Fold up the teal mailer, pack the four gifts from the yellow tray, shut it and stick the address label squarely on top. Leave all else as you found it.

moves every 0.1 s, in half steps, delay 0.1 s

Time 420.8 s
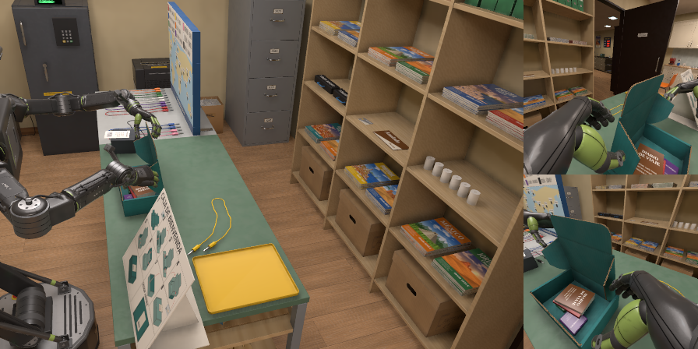C531 R404719583467580550578494562080t515500624i521594625m504595625r487595622l472596606e364682478 L396709658512568428405529512049t515485624i521421625m504420625r488420622l473418609e295703703

R487498524 L503510465
R487498515i500501500 L500506478
R492498506i500501500
Lt501501500
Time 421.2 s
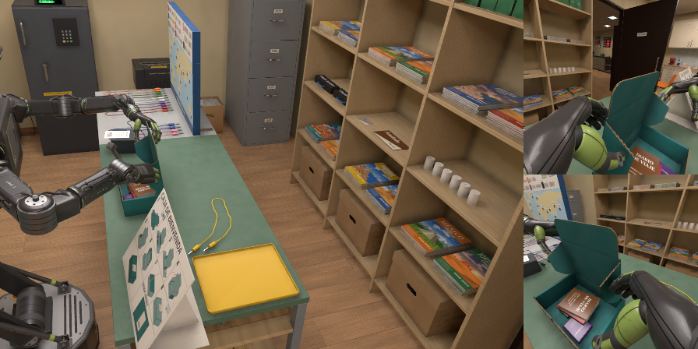C531 R404719588465579551577493563079t515500624i521594625m504595625r487595622l472596606e366681480 L398711650512568428405529511050t514485624i521420625m504420625r488420622l473418609e296704701

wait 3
L498498501
R496498502
hold
R496498502i501501500
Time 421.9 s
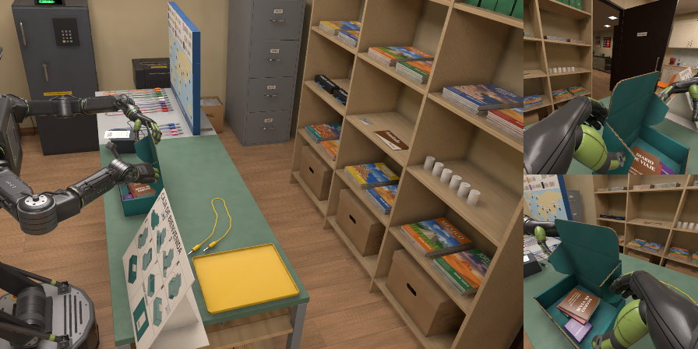C531 R404719588465578551577493563080t515500624i521594625m504595625r487595622l472596606e366681480 L398712650512568428405529511051t515486624i521420625m504420625r488420622l473418609e296704701

Lt500499500
hold
hold
L496498493
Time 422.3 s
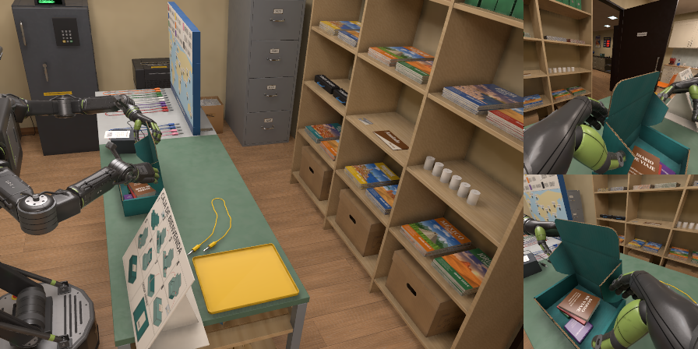C531 R404719588465579551577493563080t515500624i521595625m504595625r487595622l472596606e366681480 L398712650512568428405529511050t515486624i521420625m504420625r488420622l473418609e296704701

R495500498 L493500486499500498500
R489506496501498497500 L485506483500500496500
R481510494503500496500 L479510486499500494500
R479514493503500496500 L476512487498500492500
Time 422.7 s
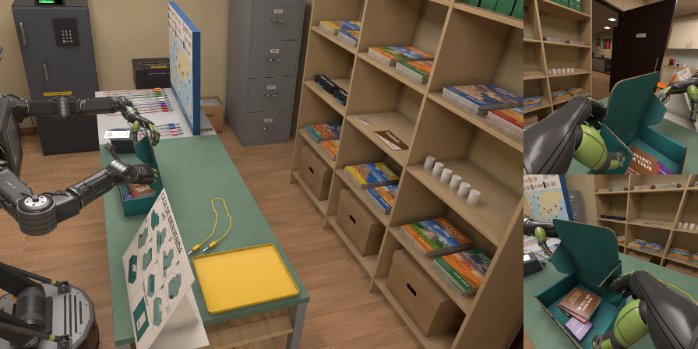C531 R402720588466579552577492563080t515500624i521594625m504595625r487595622l472596606e366682480 L396713648514568428406531511050t515486624i521420625m504420625r488420622l473418609e295705702

R478516491503500496500i500501500 L472514489498500492500i500501501
R479520493504500496500 L473516491500500491500
R479520493504500496500 L476518492499500489500t501500500
R479522493503500496500 L475520490497500490500i501502500
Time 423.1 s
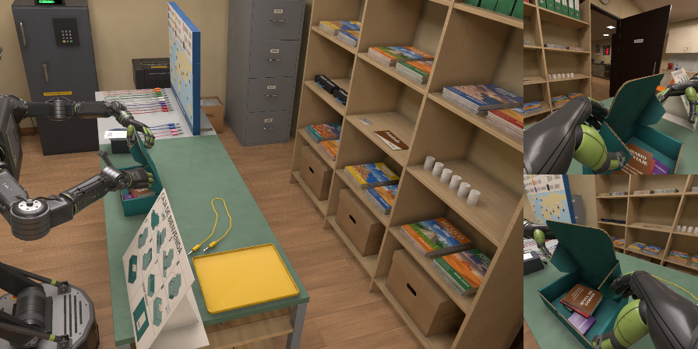C531 R399724587468578554577488563080t515500624i521595625m504595625r487595622l472596606e363683476 L392716646517566427407536511051t515486624i521419626m504420625r488420622l473418609e289708702

R479520495503500496500 L478520491498500492500i501502499
R487512496 L487512496
Li500502499
L497498499
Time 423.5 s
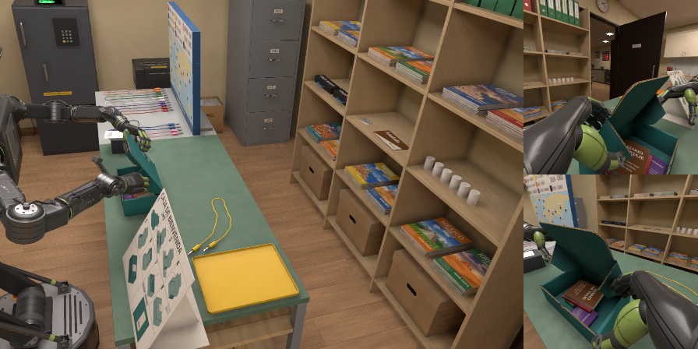C531 R395728585470578555577485562080t515500624i521595625m504595625r487595622l472596606e360684474 L388720645521564427410542510050t515486624i522420625m504420625r488420622l473418609e284712702

Li499502500
R498500501 L495500498499500498500i499502500
R492510497501498497500i500499500 L489510496499500494500
R486522494503498496500 L483520493500500491500
R483528493504500496500 L481526494500500491500i500503500e480518496
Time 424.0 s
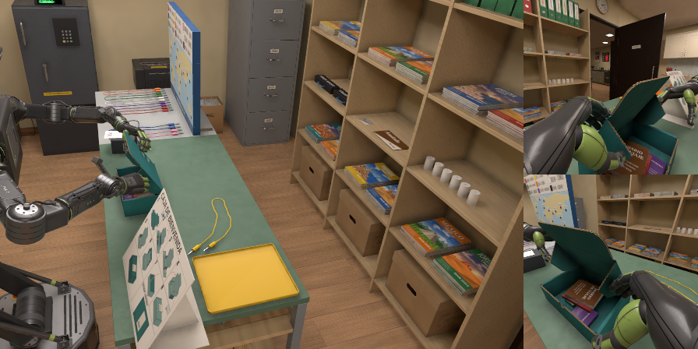C531 R395729585470578555576485563080t515500624i521594626m504595625r487595622l472596606e360685474 L387720644522564426411543510050t515486624i521420625m504420625r488420622l473418609e283713702

R486530494504500496500 L482528496498500492500e479520495
R487530496503500496500i500501500 L484530495498500492500
R487524493502500495500 L486528498498500492500
R488492477495504494500 L491520500499500494500t500499499i499502500
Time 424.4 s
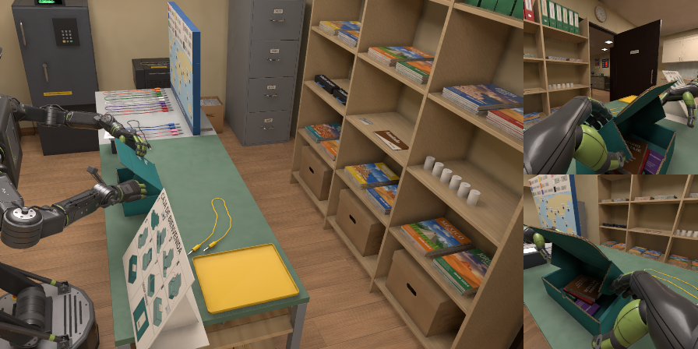C531 R392736584473577557576480562079t515500624i521594626m504595625r487595622l472596606e358687472 L384726643527562426414550510051t515486624i521421625m504420625r488420622l473418609e278717701

R488456463486508494500 L496508500
R485438474479512493500 Lm500502500
R480438492474514493500 Lt500499500
R479436504472516489500
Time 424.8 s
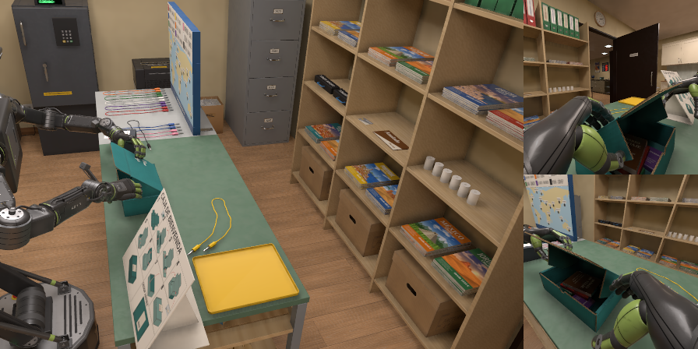C531 R390730578479583552578482560080t515500624i521594626m504595625r487595622l472596606e353684468 L383729643529560426415552510050t515486624i521421625m504419625r488420622l473418609e276720700

R480436510470518488500
R477442516470518490500e544470539 Lt501499501e502500499
R471448523473516491500 Lm499502500
R462452541471516492500 Lm499503500
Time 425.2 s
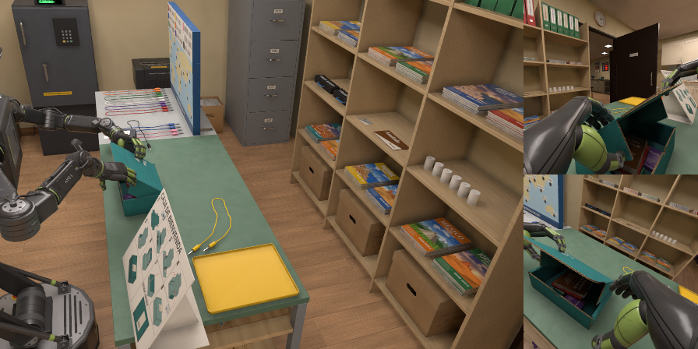C531 R387719578491593537584487553080t515500624i521595626m504595625r487595622l472596606e359679473 L383729643529560426415552510050t515486624i521421625m504420625r488420622l473418609e277720700

R454458556469516491500
R449468572470516493500 Lt500499500i501501500m500503499
R447478582472514494500e565436671
R449490586478512496500e543444666
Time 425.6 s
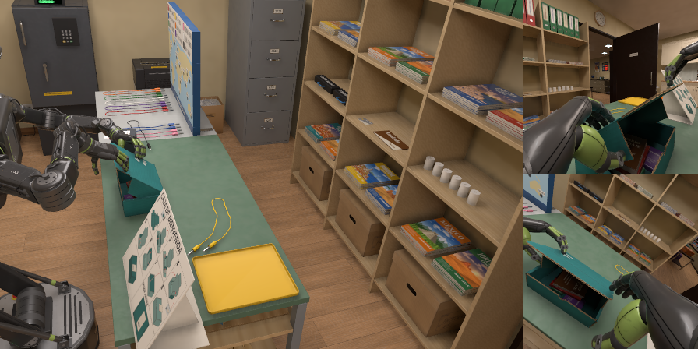C531 R378709589501599515590492543080t515500624i521595626m504595625r487595622l472596606e376669497 L383729643528560426415552510050t515486625i521422625m503420626r488420622l473418609e277720700

R455500580485508496500e521464646
R462510572492504497500e509482616
R471516559e503498586
R483510533 Li499500501
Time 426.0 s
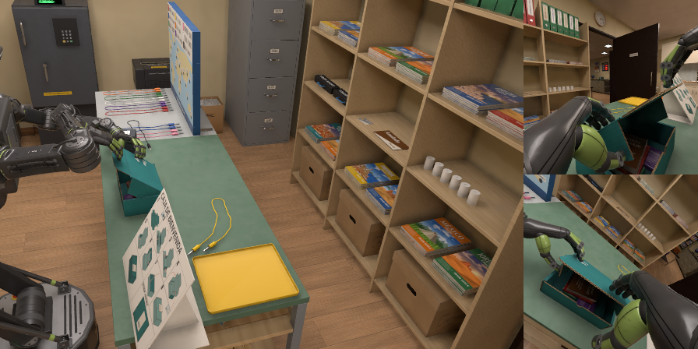C531 R370708604505600503592495538080t515500624i521595626m504595625r487595622l472596606e381660528 L383729643528560425415552510050t515486625i522421625m504420625r488420622l473418609e277720700

Lm501503500
Ri500499500 Li499500500
hold
hold
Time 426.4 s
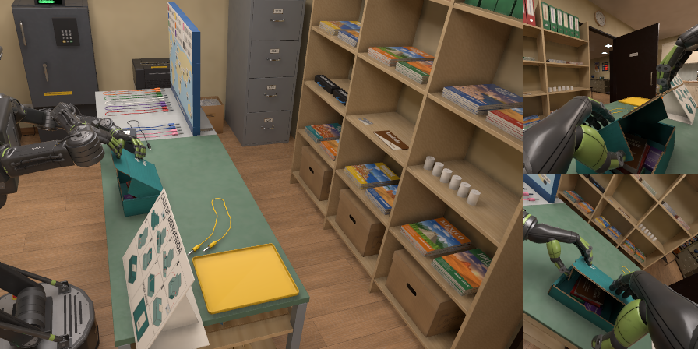C531 R367710611505600502592494538080t515500624i521595625m504595625r487595622l472596606e381660534 L383729643528560426415552510050t515486625i521421626m504421625r488420622l473418609e277720700

Lm500502500
L498498496
R500500496 L499498494
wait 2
Lm499502500
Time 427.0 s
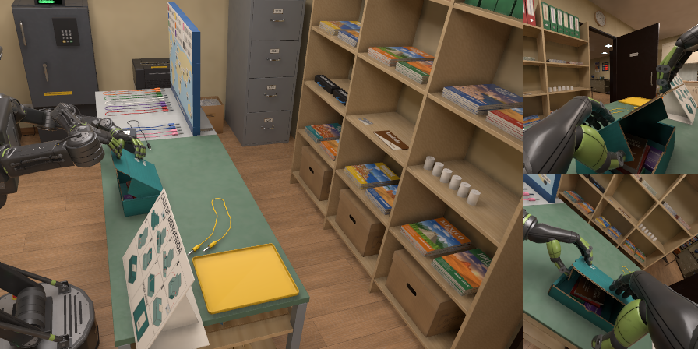C531 R367711611505600502592494538080t515500624i521594625m504595625r487595622l472596606e382661534 L383729643528560426415552510050t515486625i520421626m504421625r488420622l473418609e277720700

hold
L501490511504502500500t500512500i501488500m499489500r500489500l500492499
L505480538511508499500t500527498i501477500m500475499r500482500l500482495
L512476550516512496500t500527498m500474500r500478500l500482494
L518484536519514497500t500516498i500489499m501482499l500488495
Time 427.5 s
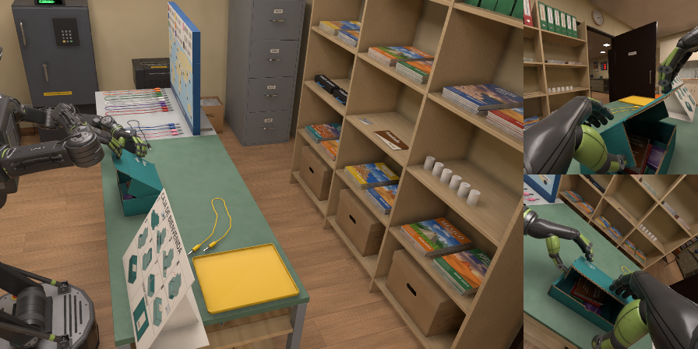C531 R367710611505600502592494538080t515500624i521594625m504595625r487595622l472596606e382661534 L384727647527563427415552514072t515497625i521409627m503410626r488410622l473410608e278719700

L521492521521516496500i500494498m501494500r500492500
L524498513522516496500r500496500l499498499
R497500495 L525498510522516496500t500499500l499498499
R496504496 L526498512525518496500
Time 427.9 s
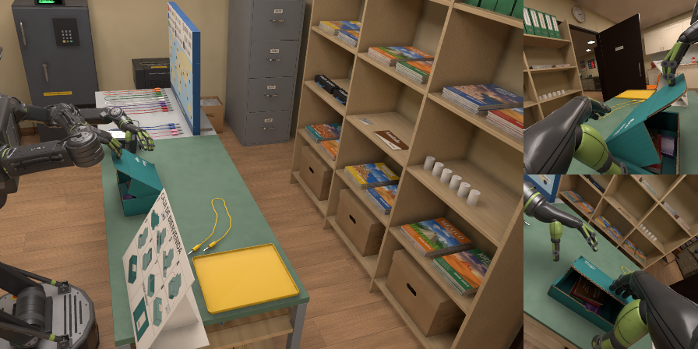C531 R367711611505600502592494538080t515500624i521594625m504595625r487595622l472596606e382661534 L388726654521573434420551531096t515513623i521397625m504393625r487394622l473398603e286716700

R491510496 L527498513527518496500
R487516493501500497500 L530500512529520495500l500499500
R485520492 L532500511529522495500
R482524491501500497500 L533500513530522494500
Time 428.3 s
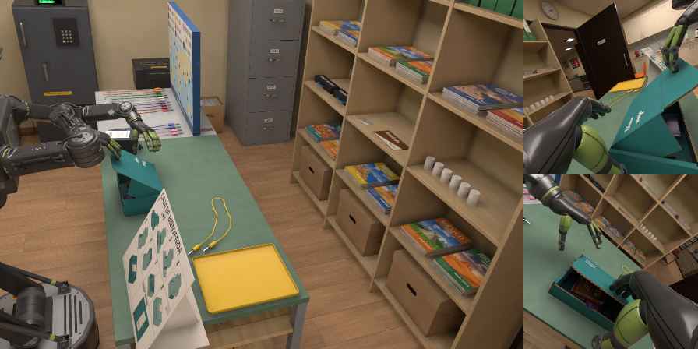C531 R366713610506600503592493538080t515500624i521594625m504595625r487595622l472596606e382662535 L394727657515584447427545551096t515512623i521396625m504394625r487393622l472396602e297712698

R482526491 L532500511531522496500
R482526491501500497500 L531502509530520496500
R482524491 L530502507527520496500
R482524491501500497500i500499500m501499500 L527502504526518494500
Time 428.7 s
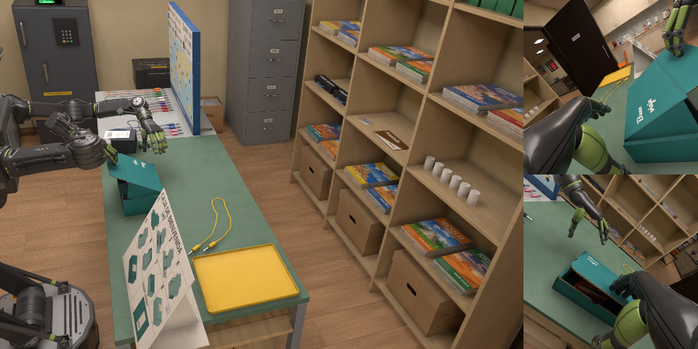C531 R363718609508600503592491538080t515500624i521594625m504595625r487595622l472596606e382665537 L401728661510593464438534571096t515512623i521396625m504394625r487393622l472397603e310705693

R485524492 L523502502524516495500
R485524492502500499500 L522502500522516496500
R486522494502500499500 L524504499522516496500
R488522495m500498501 L524506495522516496500
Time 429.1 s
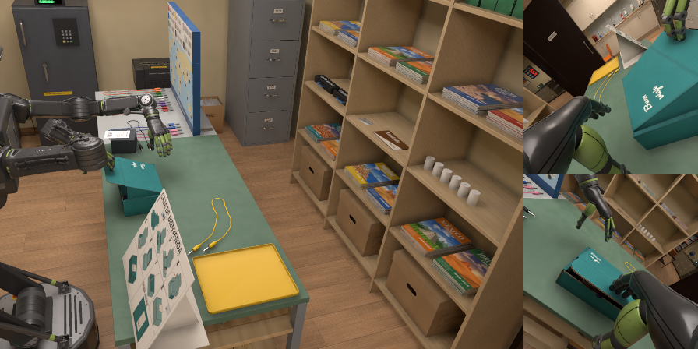C531 R360723608510599504592490538080t515500624i521594625m504595625r487595622l472596606e382668539 L406729662510597478448524582096t515512623i521396625m504394625r487393622l472397603e319699687

R491522496501500497500i500499500 L527514482522516496500
R491522496e500508509 L533524463522516496500
R491522496i500501500 L534532443519512497500
R491522496i500501500m499498500 L526536422510506497500
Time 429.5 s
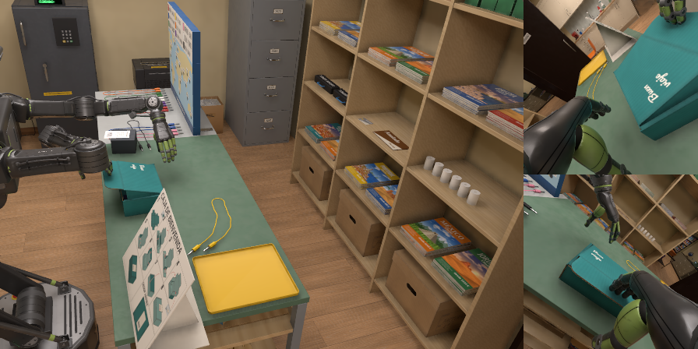C531 R358729607511599505592488538079t515500624i521593625m504595626r487595622l472596606e383671542 L414733660511599495461509591096t515512623i521396625m504394625r487393622l472397603e328695679

R490522494 L518540411e520516463
R490522494501500497500 L515540405
R491522496 L508530418
R489522496 L494522438500500500500
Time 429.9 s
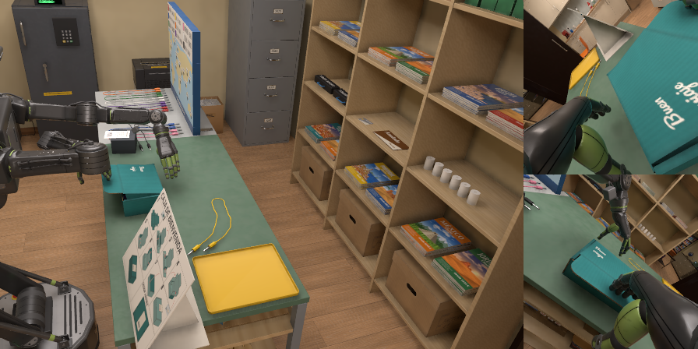C531 R357733606511599505592487538080t515500624i521594625m504595626r487595622l472596606e382674543 L419741645512599499463505593096t515512623i521396625m504394625r487393622l472397603e333697670

R492516497m500498499 L487512464
R496508500 L490504485
L495500498
Rm501499500
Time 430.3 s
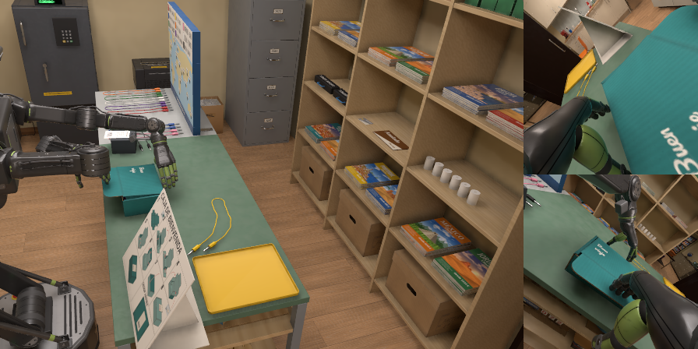C531 R355737605512599506591486538079t515500624i521594625m503594625r487595622l472596606e382677545 L419745633512599499463505593096t515512623i521396625m504394625r487393622l472397603e333701668

hold
hold
Rm501500501
L496498502
R498498501m500501501 L497498504
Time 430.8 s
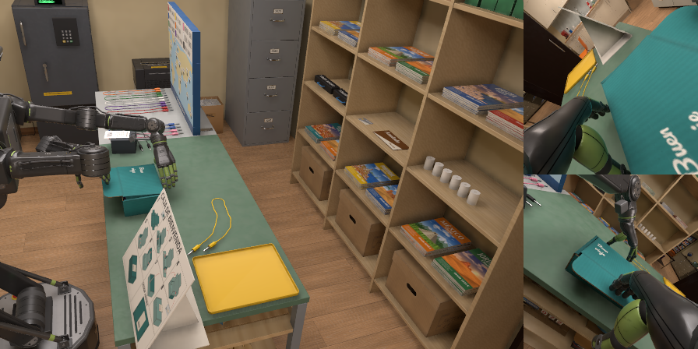C531 R355737606512599505592486538079t515500624i521594625m504593625r487595622l472596606e382677545 L418746633512599499463505593096t515512623i521396625m504394625r487393622l472397603e333701668

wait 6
Rm500501499
hold
hold
hold
Rm499500500
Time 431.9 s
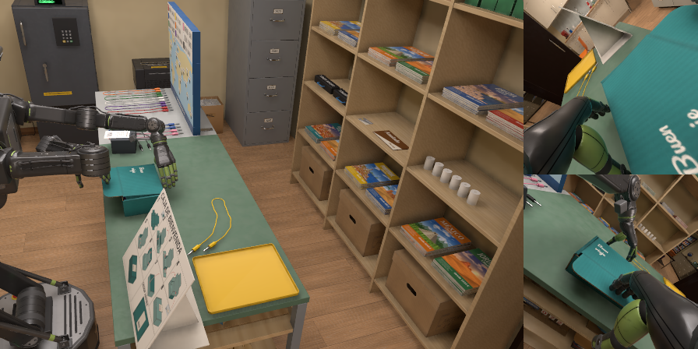C531 R355737606512599505592487538080t515500624i521594625m504595625r487595622l472596606e382677545 L418746634512599499463505593096t515512623i521396625m504394625r487393622l472397603e333701668

hold
hold
Rm500500501
hold
hold
hold
hold
hold
hold
hold
hold
hold
hold
hold
hold
Rm501500499
hold
hold
hold
hold
Rm500500501 L497496499
hold
hold
hold
Rm499500500
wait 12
Rm500499500
hold
hold
hold
hold
hold
Rm501500500
hold
R497504499501500497500
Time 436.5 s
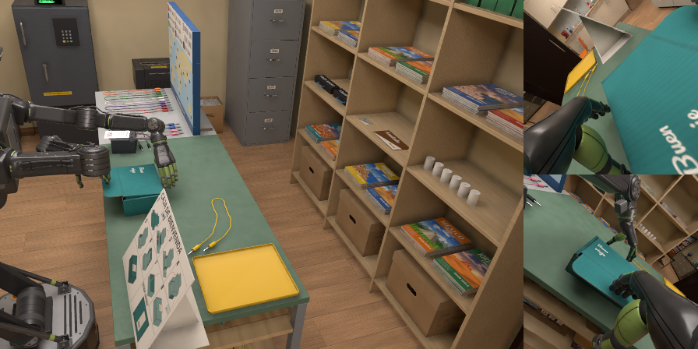C531 R355737606512599505592486538079t515500624i521594625m504594625r487595622l472596606e382677545 L418745633512599499463505593096t515512623i521396625m504394625r487393622l472397603e333701668

R496526500 L493498499
R494546501502500495500 L491498500
R495554503503500492500m500499500e496532520 L493498499
R493550504504500491500e494530523
